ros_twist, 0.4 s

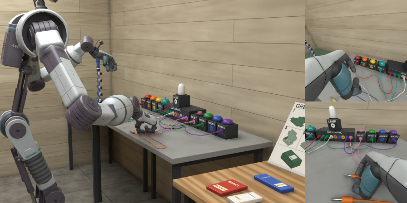R 566 -177 -1, 7 47 -88, 97 -22 -4, 0, tips 25 43 133, 28 70 135, 8 54 87. L 585 343 302, 31 -35 -89, -76 -64 -1, 10, tips 25 -37 133, 26 -80 135, 9 -55 93. Base. Camera -354 -2067 553, 45 88 -17, 89 -46 -1

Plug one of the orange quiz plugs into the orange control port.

right_twist: {linear: {x: 0.001, y: -0.001, z: 0.116}, angular: {x: -0.03, y: -0.05, z: 0.00}}
right_gripper: {position: 0.000}
right_thumb: {thumb_x: -0.001, thumb_y: -0.013, thumb_z: 0.005}
right_index: {index_x: -0.002, index_y: 0.010, index_z: 0.004}
right_middle: {middle_x: 0.000, middle_y: 0.000, middle_z: -0.012}
left_twist: {linear: {x: 0.000, y: 0.000, z: 0.000}, angular: {x: 0.00, y: 0.00, z: 0.00}}
left_gripper: {position: 0.010}
left_thumb: {thumb_x: 0.000, thumb_y: 0.000, thumb_z: 0.000}
left_index: {index_x: 0.000, index_y: 0.000, index_z: 0.000}
left_middle: {middle_x: 0.000, middle_y: 0.000, middle_z: 0.000}
cmd_vel: {linear: {x: 0.000, y: 0.000}, angular: {z: 0.000}}
